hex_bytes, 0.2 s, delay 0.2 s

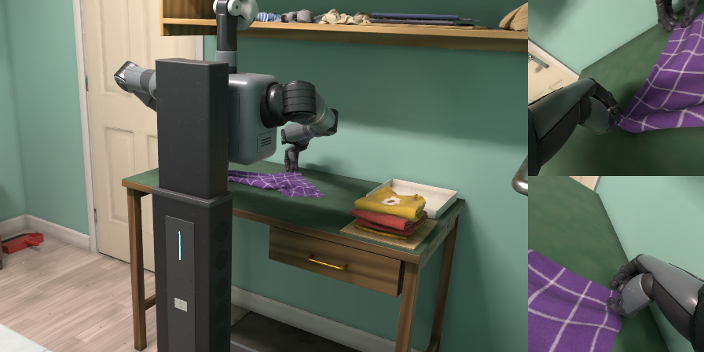R 135 621 2154, 0 100 1, -25 -1 97, 19, tips 17 30 123, 25 66 125, 6 65 125, -14 66 121. L -147 593 2034, -1 100 1, -12 1 -99, 0, tips 16 -48 120, 24 -58 124, 6 -56 124, -13 -52 121. Base. Camera 637, 1 29 96, 100 -3 0

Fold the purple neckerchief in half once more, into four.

800800800800800800FFF8148AA7CA7F27AE7E68007D07EC8077DB800800800800800800800FFF800800800800800800800800800800800800800800800
